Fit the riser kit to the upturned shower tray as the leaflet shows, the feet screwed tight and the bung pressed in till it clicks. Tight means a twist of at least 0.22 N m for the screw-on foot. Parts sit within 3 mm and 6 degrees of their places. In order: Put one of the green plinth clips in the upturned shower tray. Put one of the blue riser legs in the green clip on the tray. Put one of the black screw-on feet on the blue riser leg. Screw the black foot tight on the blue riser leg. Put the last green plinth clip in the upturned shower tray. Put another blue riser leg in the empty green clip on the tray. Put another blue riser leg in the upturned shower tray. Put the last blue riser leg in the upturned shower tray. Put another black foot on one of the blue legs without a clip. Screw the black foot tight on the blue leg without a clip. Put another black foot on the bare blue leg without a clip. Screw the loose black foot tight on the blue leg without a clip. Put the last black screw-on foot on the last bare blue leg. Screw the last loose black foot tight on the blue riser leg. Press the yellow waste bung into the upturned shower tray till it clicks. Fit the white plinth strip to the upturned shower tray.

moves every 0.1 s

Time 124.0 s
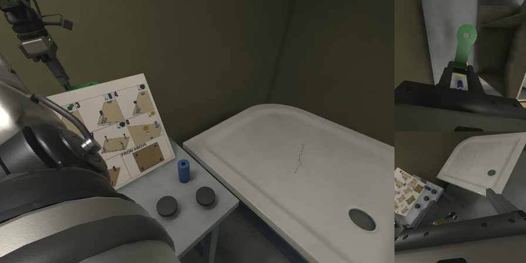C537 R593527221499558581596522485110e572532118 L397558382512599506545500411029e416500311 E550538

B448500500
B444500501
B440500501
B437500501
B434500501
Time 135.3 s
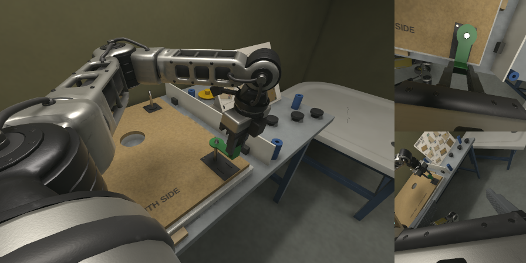C537 R593527221499558581596522485110e572532118 L525585335491599510577500563029e460533344 E550538

L500524500
L500528500
L498531503
L498524503
L498515503
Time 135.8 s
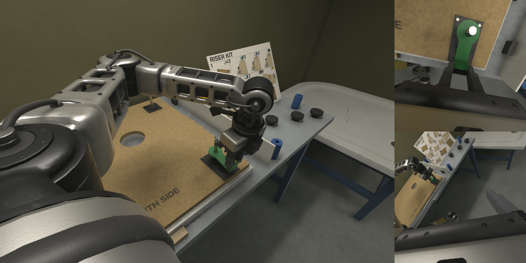C537 R593527221499558581596522485110e572532118 L526598334492599510577500563029e460538344 E550538

L498509504
hold
hold
L498503503
L498505504
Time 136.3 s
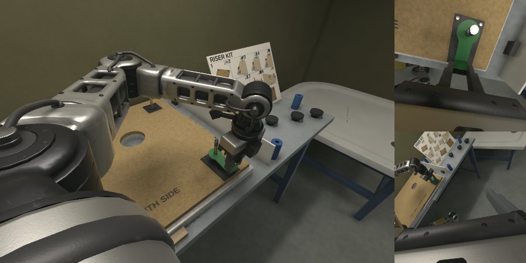C537 R593527221499558581596522485110e572532118 L526600334492599509577500563029e460539344 E550538

L498506504
L498506504
L498505504
hold
hold
L500500500500500500500
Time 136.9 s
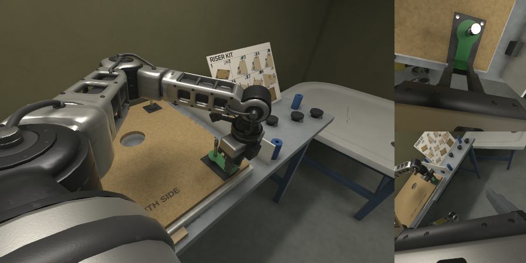C537 R593527221499558581596522485110e572532118 L526602334492599509577501563029e460540344 E550538

hold
hold
L500500501
L500500501500500500517
hold
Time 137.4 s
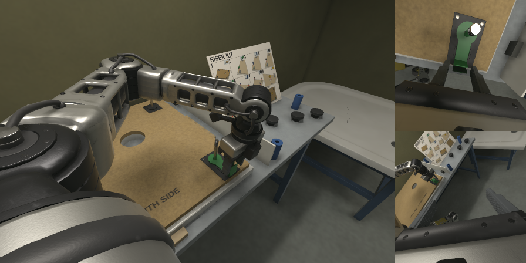C537 R593527221499558581596522485110e572532118 L526602334492599509577501563047e460540344 E550538

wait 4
L500500499
L499500499501499500500
hold
L500500500
hold
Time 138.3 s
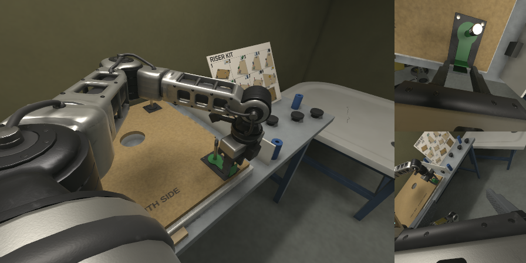C537 R593527221499558581596522485110e572532118 L526602334492599510577500564046e460540344 E550538

L500499500500500500514
L501485499
L502467499
L502454498
L502451498
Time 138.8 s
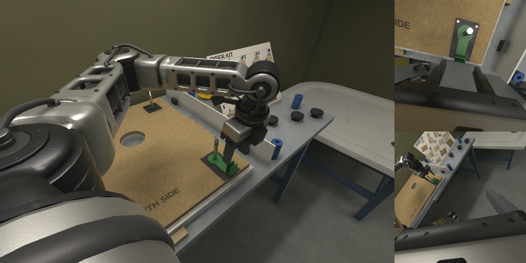C537 R593527221499558581596522485110e572532118 L526586333492599510577500564060e460536344 E550538

L501466498
L501487499
hold
hold
hold
hold
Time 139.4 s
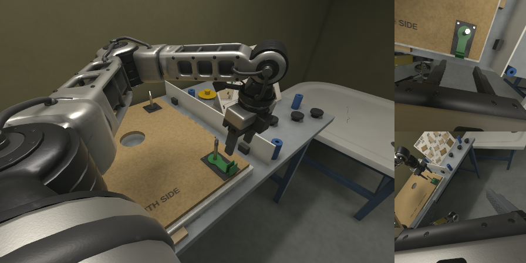C537 R593527221499558581596522485110e572532118 L527580333492599510577500564060e461533344 E550538

B502500500
B509500499
B521500498
B534500497
B545500496
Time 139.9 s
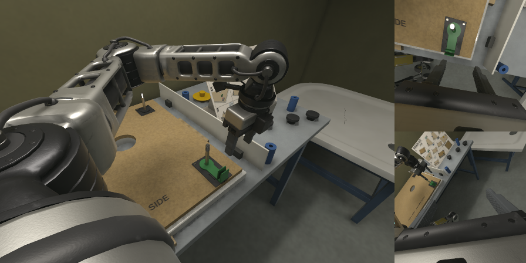C537 R593527221499558581596522485110e570532116 L527580333492599510577500564060e460533342 E550538

B553500495
B559500495
B562499495
B563499495
B562500495
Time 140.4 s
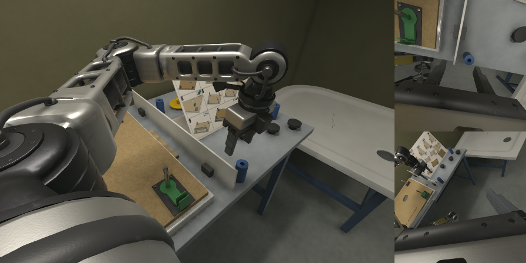C537 R593527221499558581596522485110e572532118 L527580333492599510577500564060e461533344 E550538

B558500495
B551500495
B542500496
B531500497
B520500498
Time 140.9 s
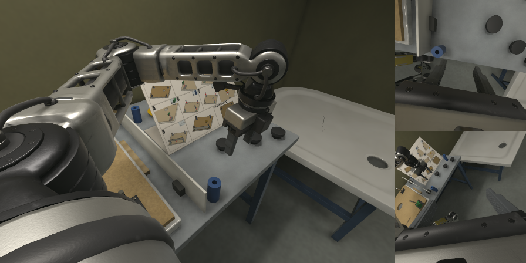C537 R593527221499558581596523485110e571532117 L527581333491599510577500564060e460533343 E550538

hold
hold
hold
hold
hold
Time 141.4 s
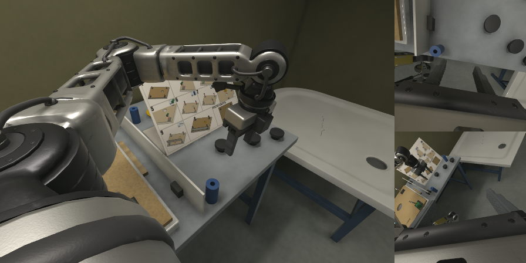C537 R593527221499558581596522485110e572532118 L527580333492599510577500564060e461533344 E550538

hold
hold
L503501506502503500500
L506503514504506500500
L510505522507510500500
L513506529509513501500
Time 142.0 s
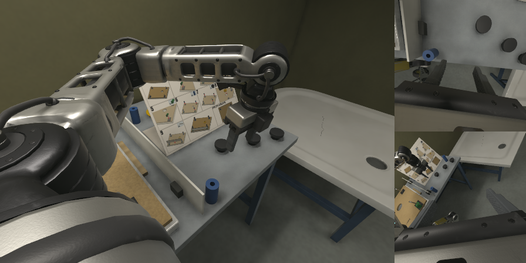C537 R593527221499558581596522485110e572532118 L529581337492599515581497559060e463534344 E550538

L514507532510515501500
L514507533510515500500
L514506533510515500500
L515506533510515500500
L516506532510515500500
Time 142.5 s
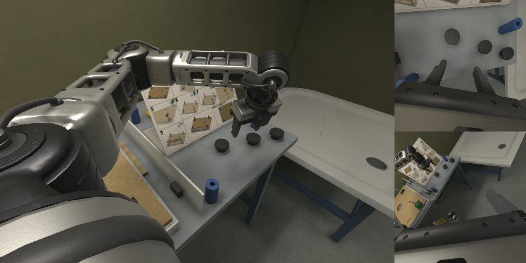C537 R593527221499558581596522485110e572532118 L537585356499594535595490530060e466535344 E550538

L515506532510515500500
L515505532510515500500
L516506532510515500500e504501500
L516506532511515500500e503500500
L516505532511515500500
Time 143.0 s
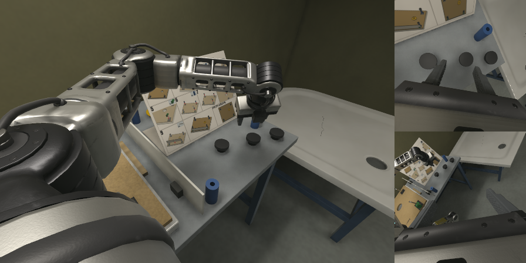C537 R593527221499558581596522485110e572532118 L545589374510585551599488500060e468536344 E550538

L516505532510515500500
L516506531510515500500
L516505531510515499500
L516505531510515499500
L516506531510515500500
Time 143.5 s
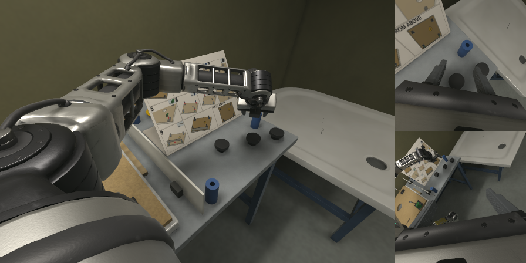C537 R593527221499558581596522485110e572532118 L554592391525575561595492471060e470539344 E550538

L516506530510515500500
L516505530510515500500
L516505528509515500500
L512508521506510500500e509503498
L507510512503505499500
